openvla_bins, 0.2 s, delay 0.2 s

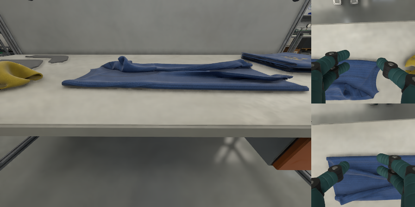R 245 -164 150, 1 85 53, -100 0 1, 45, tips 0 -32 146, 12 30 147, -12 31 147. L -210 -156 141, 1 85 53, -100 -4 8, 44, tips 0 31 146, 12 -30 147, -12 -30 147. Base. Head 0 32. Camera 932, 0 -85 -53

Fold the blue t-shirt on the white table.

128 128 128 128 128 128 91 128 128 128 128 128 128 128 128 128 129 124 137 129 154 144 90 128 128 128 128 128 128 128 128 128 128 128 128 128 128
